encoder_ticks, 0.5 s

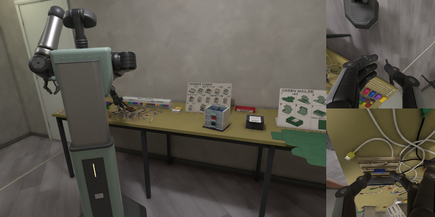R joints 78 -8 -124 33 -81 7 149, 598 -152 56, -9 -39 -92, 97 -25 1, 42, tips 0 -31 145, 23 102 130, 0 29 147, -23 101 131. L joints 153 -16 146 133 30 26 80, 398 333 334, 1 1 -100, -1 100 1, 15, tips 0 17 144, 23 -15 146, 0 -16 146, -23 -15 146. Torso joints 835. Base. Camera -1165 -249 659, 93 -15 -32, -17 -98 -4
2932,1960,633,2421,1124,2133,3743,42,0,-31,145,23,102,130,0,29,147,-23,101,131,3783,1868,3714,3563,2394,2346,2956,15,0,17,144,23,-15,146,0,-16,146,-23,-15,146,835,0,0,2048

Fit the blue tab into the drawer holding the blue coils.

2961,2126,727,2661,1181,2049,3840,42,0,-30,145,23,103,129,0,29,147,-23,103,128,3783,1868,3713,3563,2394,2346,2955,16,0,18,144,23,-15,146,0,-16,146,-23,-16,146,835,0,0,2048
